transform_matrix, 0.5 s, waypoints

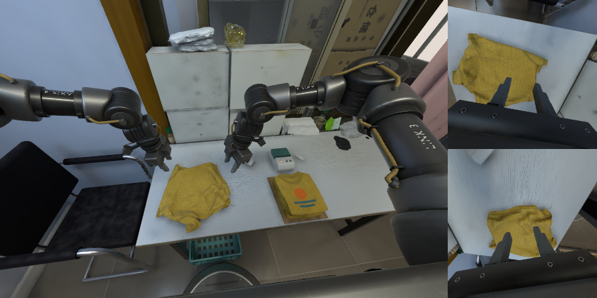R 506 -70 171, 2 23 -97, -92 -37 -11, 44. L 540 188 170, 15 -9 -98, 99 -6 16, 45. Base. Camera 130 -7 650, 70 -7 -71, -9 -100 0
right matrix: 0.385 -0.923 0.023 0.506 -0.899 -0.369 0.235 -0.070 -0.208 -0.111 -0.972 0.171; gripper: 0.044
left matrix: 0.074 0.985 0.153 0.540 0.994 -0.061 -0.089 0.188 -0.079 0.159 -0.984 0.170; gripper: 0.045
base: 0.000 0.000 0.000

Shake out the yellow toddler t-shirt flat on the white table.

right matrix: 0.448 -0.893 -0.041 0.453 -0.874 -0.447 0.191 -0.068 -0.189 -0.050 -0.981 0.142
left matrix: 0.268 0.955 0.129 0.585 0.954 -0.244 -0.175 0.099 -0.135 0.170 -0.976 0.142
base: 0.000 0.000 0.001
